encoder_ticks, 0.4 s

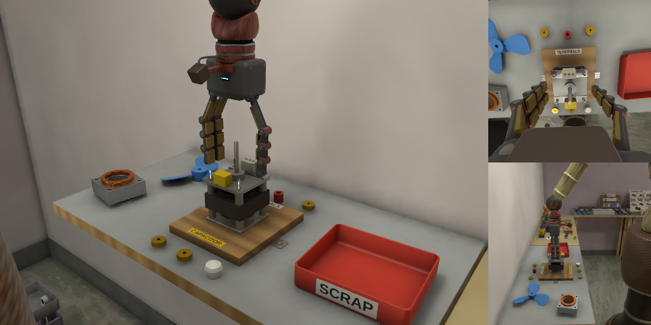R joints -17 22 37 85 0 35 3, 578 165 133, -1 0 -100, 23 -97 0, 96. Torso joints 313. Camera 171 -415 422, 54 75 -38, 80 -59 -1
1859,2300,2475,3020,2051,2449,2082,96,313

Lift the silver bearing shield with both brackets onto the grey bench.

1858,2323,2488,3012,2049,2415,2085,70,313
